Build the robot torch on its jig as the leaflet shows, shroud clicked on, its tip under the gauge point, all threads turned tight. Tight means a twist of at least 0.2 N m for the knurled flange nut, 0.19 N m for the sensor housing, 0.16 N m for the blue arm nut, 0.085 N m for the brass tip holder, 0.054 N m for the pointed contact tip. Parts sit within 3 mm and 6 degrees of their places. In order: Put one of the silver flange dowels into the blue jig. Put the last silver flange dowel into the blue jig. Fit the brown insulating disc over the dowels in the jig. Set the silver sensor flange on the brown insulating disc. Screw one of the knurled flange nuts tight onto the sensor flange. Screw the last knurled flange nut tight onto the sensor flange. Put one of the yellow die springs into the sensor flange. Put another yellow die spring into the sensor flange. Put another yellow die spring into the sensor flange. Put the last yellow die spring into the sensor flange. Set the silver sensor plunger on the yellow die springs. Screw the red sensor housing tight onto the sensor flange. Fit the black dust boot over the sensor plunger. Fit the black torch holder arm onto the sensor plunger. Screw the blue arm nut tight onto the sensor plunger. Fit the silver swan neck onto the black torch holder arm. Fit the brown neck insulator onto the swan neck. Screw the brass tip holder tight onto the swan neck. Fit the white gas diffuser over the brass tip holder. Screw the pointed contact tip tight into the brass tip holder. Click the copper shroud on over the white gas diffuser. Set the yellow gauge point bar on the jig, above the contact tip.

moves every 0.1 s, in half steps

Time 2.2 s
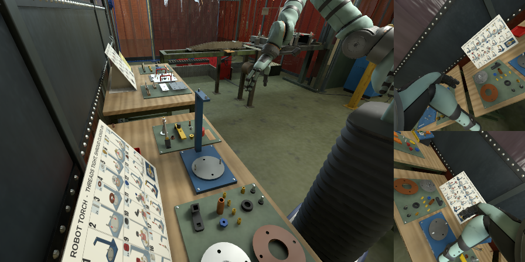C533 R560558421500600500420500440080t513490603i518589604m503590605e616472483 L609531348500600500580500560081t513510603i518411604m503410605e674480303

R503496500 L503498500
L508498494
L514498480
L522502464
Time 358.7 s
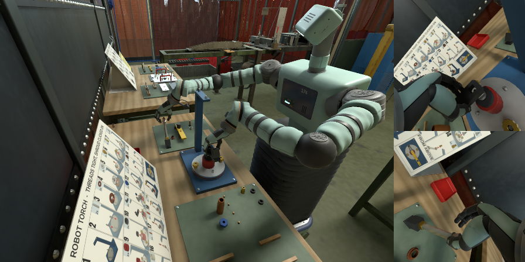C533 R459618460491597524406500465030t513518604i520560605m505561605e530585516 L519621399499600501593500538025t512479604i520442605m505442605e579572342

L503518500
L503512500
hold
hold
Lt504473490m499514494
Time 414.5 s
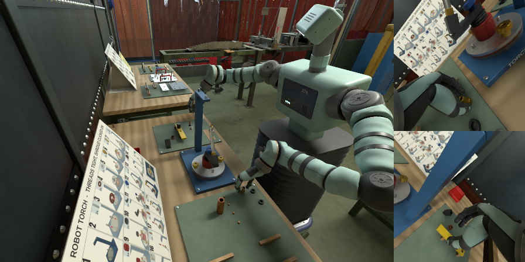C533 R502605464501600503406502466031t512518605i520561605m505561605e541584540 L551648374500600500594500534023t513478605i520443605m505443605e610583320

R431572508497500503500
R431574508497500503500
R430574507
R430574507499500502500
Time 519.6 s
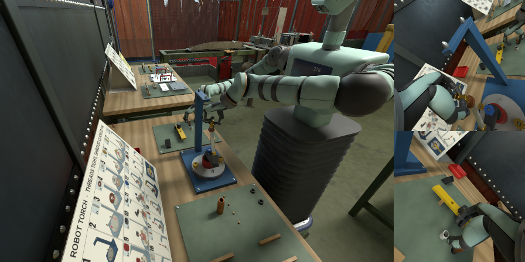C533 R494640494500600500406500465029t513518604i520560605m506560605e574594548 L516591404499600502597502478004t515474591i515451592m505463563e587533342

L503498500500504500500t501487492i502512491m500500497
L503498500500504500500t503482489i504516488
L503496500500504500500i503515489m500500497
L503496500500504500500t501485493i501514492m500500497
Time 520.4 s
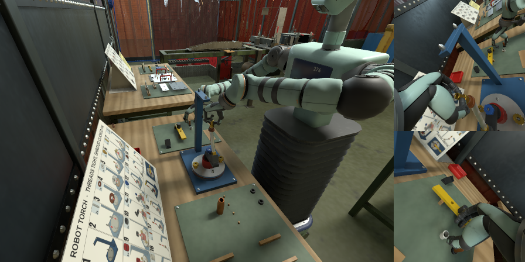C533 R494640494500600500406500465029t513518604i520560605m506560605e574594548 L516591404499600502591502459002t516472590i515452592m506463556e588535340

L503496497500536503500m500500498
L504498498499536502500
L503498500500536500500
L503498500500536500500m500499498
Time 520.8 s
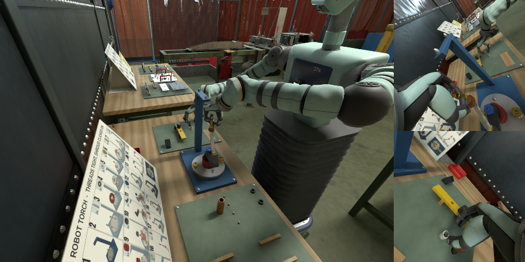C533 R494640494500600500406500465029t513518604i520560605m506560605e574594548 L516591404499600502578502438002t517472590i515452592m506463554e589538339

L504498498499536502500
L504498498499534502500
L503498500500534500500t498491496i502510495
L503498500500536500500
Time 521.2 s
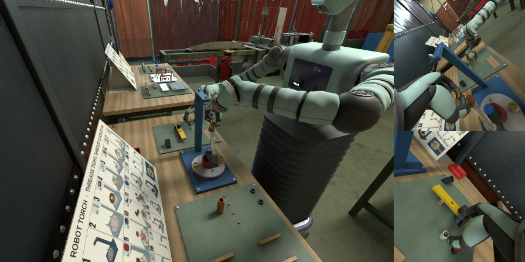C533 R494640494500600500406500465029t513518604i520560605m506560605e574594548 L516591404499600502556502417002t518472590i515452592m506462553e588543340

L503498500500536503500t497490495i502511494
L503498500500536503500t498489494i503511493
L504498498500534500500t498488493i502513491
L504498498500520500500t501489495i501510495
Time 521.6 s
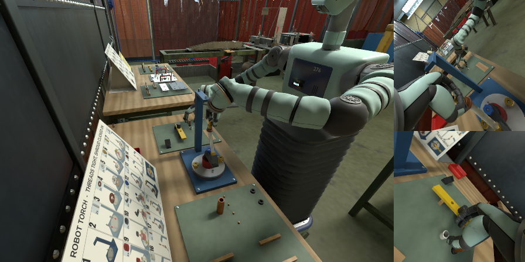C533 R494640494500600500406500465029t513518604i520560605m506560605e574594548 L517591404499600503533503406000t515467588i517458588m506462552e586547343

Lt502487493i503511493
Lt499499503i499500503m500501510
Lt499497502
Lt500503501i499493502m500501506
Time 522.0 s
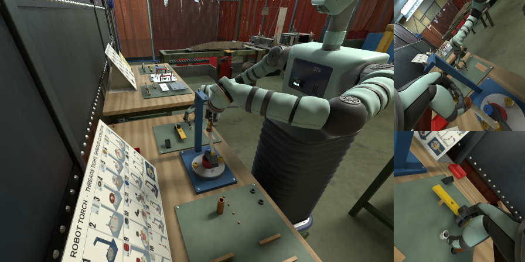C533 R494640494500600500406500465029t513518604i520560605m506560605e574594548 L517591404499600503533503406000t515467591i516457592m506464559e585548343

Lt500508500i499489500m500500502
L501498498t500510500i499488500m499500502
Li499491500m499500503
Lt500504500
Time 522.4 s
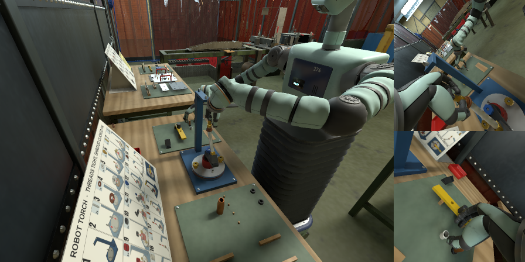C533 R494640494500600500406500465029t513518604i520560605m506560605e574594548 L516591404499600503533503406009t514476591i515445592m505464562e585547344

Lm500499503
hold
hold
Lm500500501
L501496498i500501500
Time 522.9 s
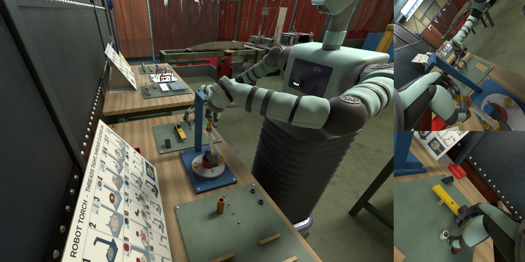C533 R494640494500600500406500465029t513518604i520560605m506560605e574594548 L517591404499600503533503406011t515477591i515444592m505463563e585547344

L501490498
L503482500
L506478499m500500499
L506478499
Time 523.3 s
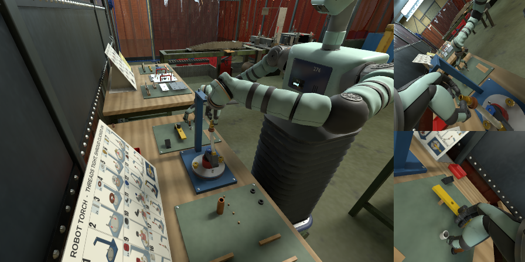C533 R494640494500600500406500465029t513518604i520560605m506560605e574594548 L517588404499600503533503406010t515477591i515444592m505463563e585546343

L503478500
L501484498
L501492498
hold
hold
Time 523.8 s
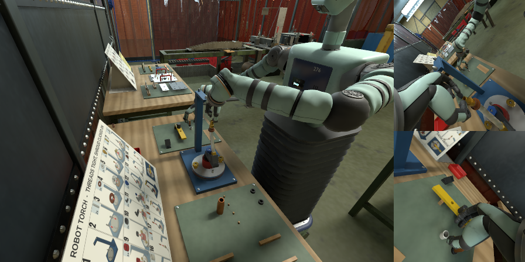C533 R494640494500600500406500465029t513518604i520560605m506560605e574594548 L516585404499600503533503406010t515477591i515444592m505463563e585544344

L504496498
hold
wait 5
L502510501498500499500
L501522506497500500500
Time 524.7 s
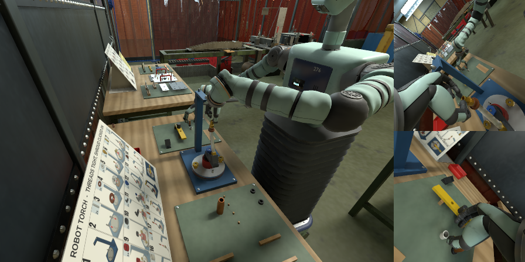C533 R494640494500600500406500465029t513518604i520560605m506560605e574594548 L516587404499600502533502406010t515477591i515444592m505463563e585545344

L502524504
L503522500e497508503
L503512497
L503502497500500500500
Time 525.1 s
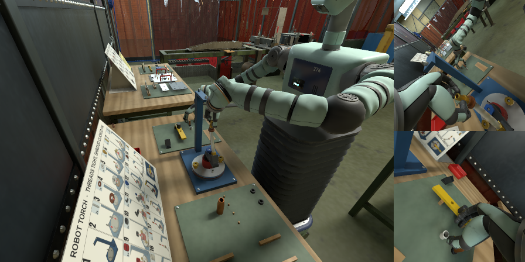C533 R494640494500600500406500465029t513518604i520560605m506560605e574594548 L516592405499600501533502406010t515477591i515444592m505463563e585546344

hold
L503496500
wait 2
L504498498500498500500
L503498497500494500500
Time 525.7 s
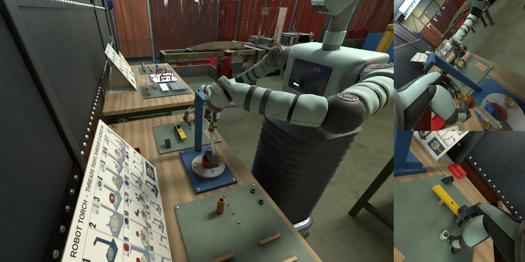C533 R494640494500600500406500465029t513518604i520560605m506560605e574594548 L516592405499600501534501406010t515477591i515444592m505463563e585546344

L504496495500492500500
L504496495500484500500
L504498495500456500500
L503498497500428500500
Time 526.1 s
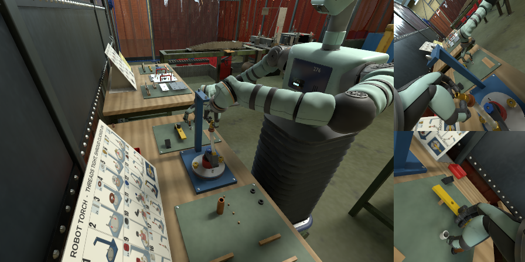C533 R494640494500600500406500465029t513518604i520560605m506560605e574594548 L516592404499600500557501418010t515477591i515444592m505463563e587544342

L504496498503418500500
L504496501503416500500
L504496501501414498500
L503496500501420498500
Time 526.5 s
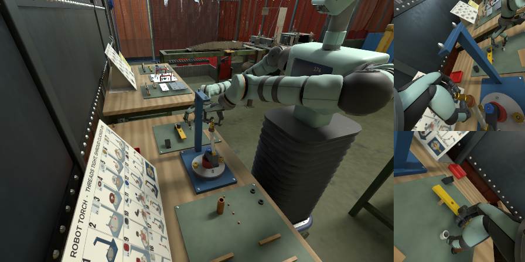C533 R494640494500600500406500465029t513518604i520560605m506560605e574594548 L516592404500600501595501468010t515477591i515444592m505463563e588532341

L500496500502450501500
hold
hold
hold
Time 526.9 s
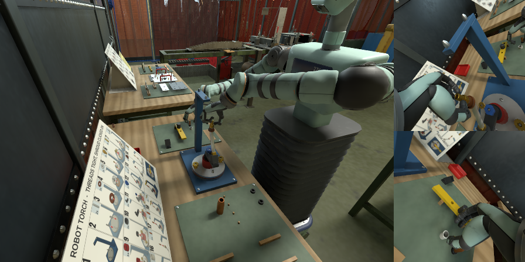C533 R494640494500600500406500465029t513518604i520560605m506560605e574594548 L516592404499600502598502482010t515477591i515444592m505463563e586530343

hold
hold
hold
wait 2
L506498499t500495500i500505500
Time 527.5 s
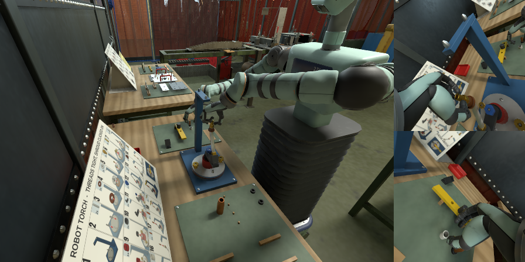C533 R494640494500600500406500465029t513518604i520560605m506560605e574594548 L516592404499600502598501482010t515477591i515445592m505463563e586530343

L504498501500502500500
L504496501500504500500i501505500
L503496500500506500500t500503500i501505500
L503498500500506500500i501505500
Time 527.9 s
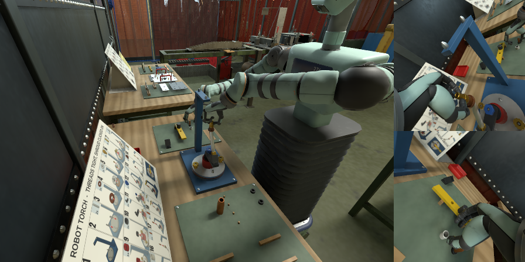C533 R494640494500600500406500465029t513518604i520560605m506560605e574594548 L516591404499600502598501479005t515474591i515450592m505463563e587530343

L504498498500504500500i501506500
L504498498500504500500i500505500
L504498498500504500500t500500499i500502499
L503498500500504500500t501491497i501506496m500500499
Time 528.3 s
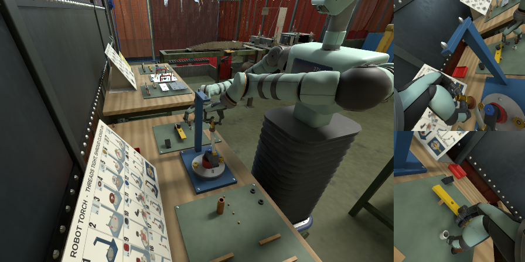C533 R494640494500600500406500465029t513518604i520560605m506560605e574594548 L516591404499600502597501476006t515477591i516454592m505463562e587531342

L503498500500506500500t502484493i503512491m500500497
Lt502480490i504516487
L503496497500506500500m500500497
L504496498500518500500t502481489i504518486m500500497
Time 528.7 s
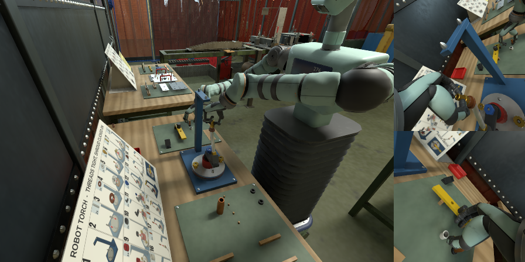C533 R494640494500600500406500465029t513518604i520560605m506560605e574594548 L516592404499600502596501472003t515474590i516454592m505463560e587531342

L503498500499530502500t502485492i504515490
L503498500500534503500t500489495i502512493m500500497
L503498497500536500500t499491495i502511493
L503498497500536500500t499489494i503513492m500500497
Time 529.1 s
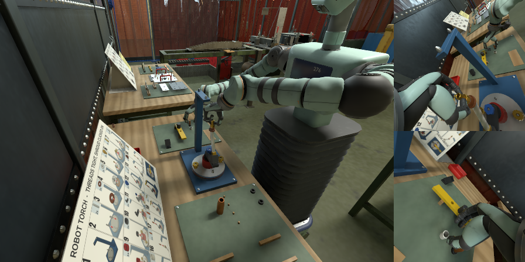C533 R494640494500600500406500465029t513518604i520560605m506560605e574594548 L516591404499600501586502449002t516474591i516454592m505463556e588534340

L503498500502536501500t499487493i502514490
L504498498500536500500t499485492i503516489m500500498
L504498498500536500500t499483490i504517487m500499498
L504498498499536502500t499481489i504519485
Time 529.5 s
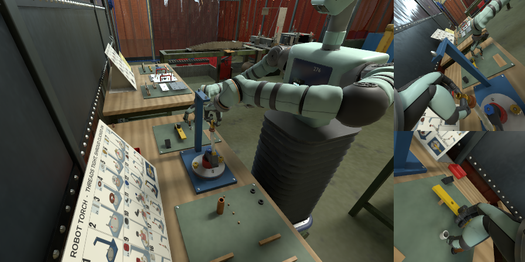C533 R494640494500600500406500465029t513518604i520560605m506560605e574594548 L516591404499600502567502425003t517474590i516454592m505463553e588539340

L504498498499536502500
L503498500500536500500
L503498500500536500500
L503498500499536502500
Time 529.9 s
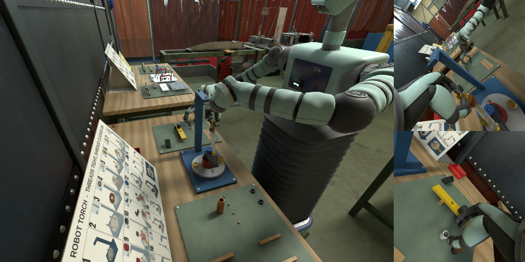C533 R494640494500600500406500465029t513518604i520560605m506560605e574594548 L516591404499600502547502412002t519473591i516454592m505462553e587544342

L504498498499532502500
L504498498500520500500
hold
hold
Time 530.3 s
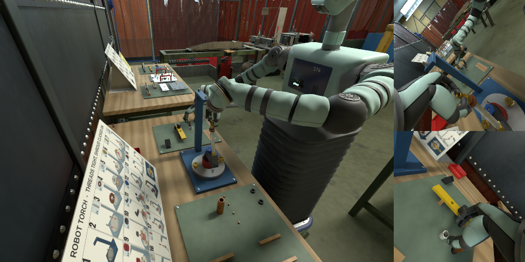C533 R494640494500600500406500465029t513518604i520560605m506560605e574594548 L516591404499600502533503406002t519473591i515454592m505462553e585546344

L504500498498514499500
L504500498497528500500
L504498498499532502500
L504500498500532500500t496482489
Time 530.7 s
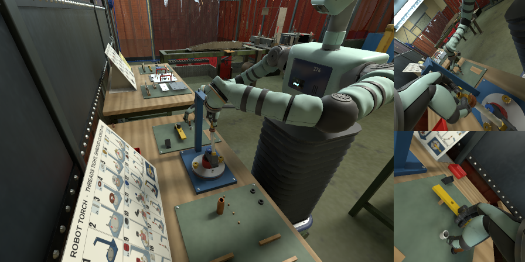C533 R494640494500600500406500465029t513518604i520560605m506560605e574594548 L516591404499600502514502401002t519473591i515454592m505462553e583548347

L503500497500528500500
L504498498500520500500
L504498498497512500500
Le494490508
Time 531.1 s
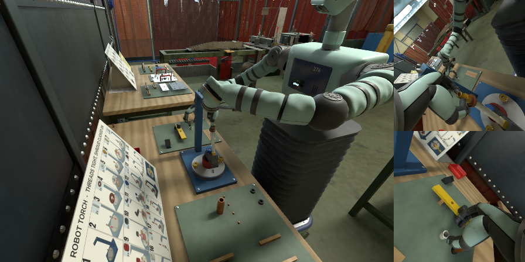C533 R494640494500600500406500465029t513518604i520560605m506560605e574594548 L516591405499600502501502400002t516473591i516454592m505462553e581548350

L503500497500500500500
hold
hold
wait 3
R501506498 L505498497t498491495i502511493
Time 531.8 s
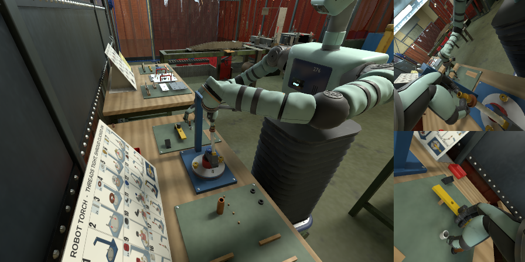C533 R494640494500600500406500465029t513518604i520560605m506560605e574594548 L516591404499600502502502400002t516473591i516454592m505462553e581547350

R500518497 Lt499500500i500501500
R500530497 L503496497t500501500i500499500
R501536498 Lt501502500i499498500
R503532500 Lt501503500i500497500
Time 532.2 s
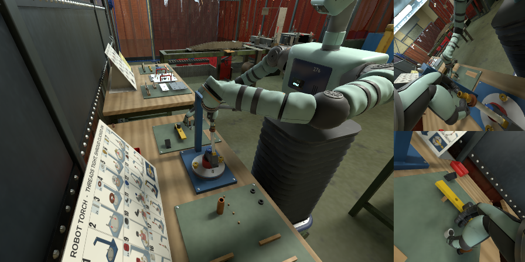C533 R493647494500600500406500465029t513518604i520560605m506560605e574597546 L516591404499600502502502400004t516474591i516453592m505462553e581547350

R503522500 L506496499t501503500i500497500
R503510500 L506488499t499506500i499490499m500501504
L503478500t499503500i499490499m500500505
L503470500t499500500i499494499m500500505
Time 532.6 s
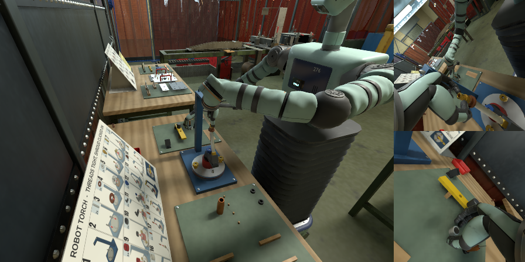C533 R493651494500600500406500465029t513518604i520560605m506560605e575598545 L516590404499600502502502400011t516478591i515447592m505463555e581546350

L503466500t499498500i500499500m500500505
L503468500m500500504
L504476498m500501504
L504484498i500501500
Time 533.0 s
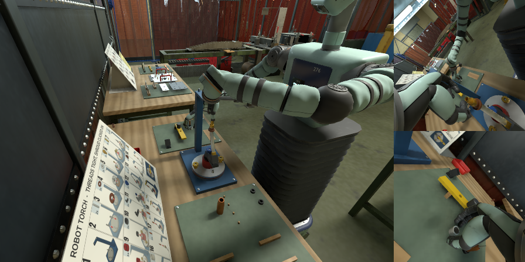C533 R493651494500600500406500465029t513518604i520560605m506560605e575598545 L517583404499600502502502400011t515477591i515443592m505463561e581543350

hold
hold
L501498498
hold
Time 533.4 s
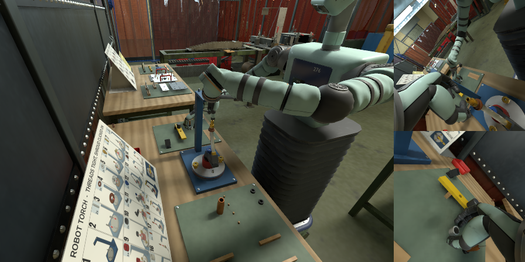C533 R493651494500600500406500465029t513518604i520560605m506560605e575598545 L516583404499600502502502400010t515477591i515444592m505464562e581543350

hold
hold
Rt500505500i500496500m500495500
hold
Ri500496500m500495500
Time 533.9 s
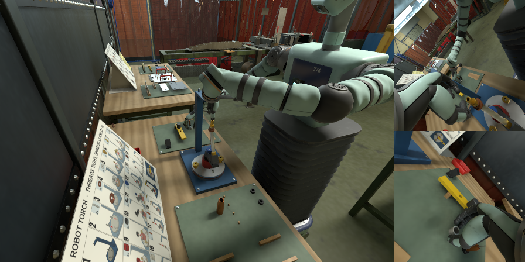C533 R493651494500600500406500465023t513522604i520557605m506557605e575598545 L516583404499600502502502400010t515477591i515444592m505464562e580543350

Rt500504500i500496500m500495500
Rt500504500i500496500m500495500
Rt500504500i500496500m500495500
Rt500504500i500496500m500495500
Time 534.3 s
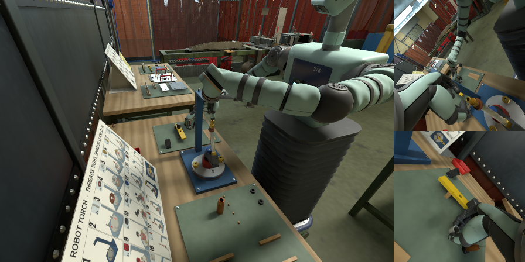C533 R493651494500600500406500465014t513525605i520553605m506552605e575598545 L516583404499600502502502400010t515477591i515444592m505464562e580543350

Rt500499500i500496500m499500500
hold
Rt500509497i500498499m499495498
Rt501519494i499495498m500491496
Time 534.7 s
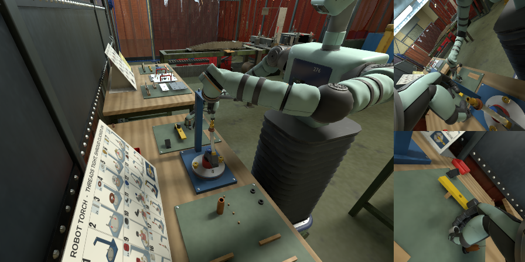C533 R493651494500600500406500465012t513526604i520550605m505550605e575598545 L516583404499600502502502400010t515477591i515444592m505464562e580543350

Rt501515496i499497499m500493498
Rt501514496i499495498m500493497 L504496495500498500500
R501492498t501514495i499493497m500492496 L505496491500492500500
R501488498i499492497 L507498482500484500500
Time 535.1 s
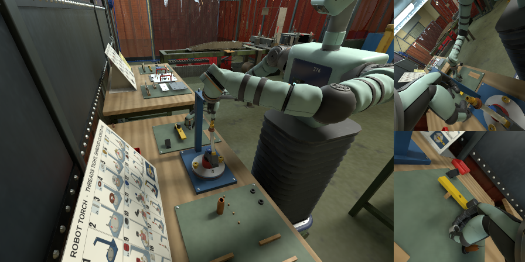C533 R493650494500600500406500465010t513528604i520551605m505550605e575598545 L517583403499600502506502400010t515477591i515444592m505464562e581543349

R503484497t501515495 L509498474500478500500
R507472495 L509496466500470500500
R512454489 L510496462500466500500
R525438476t502516494m499491496 L510498459500464500500
